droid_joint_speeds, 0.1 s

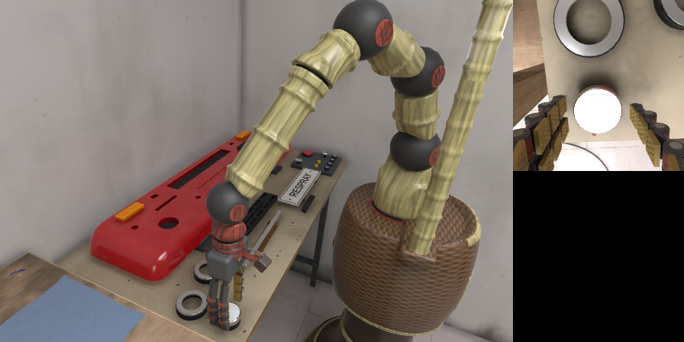R joints -58 21 34 86 0 39 57, 338 494 849, 0 0 -100, 0 -100 0, 70. Torso joints 192. Base. Camera 69 958 1471, 37 -81 -46, -90 -43 3

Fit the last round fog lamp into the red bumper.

[-0.01, 0.03, 0.02, 0.00, 0.00, -0.04, 0.00, 0.47, 0.000, 0.000, 0.000, 0.00]
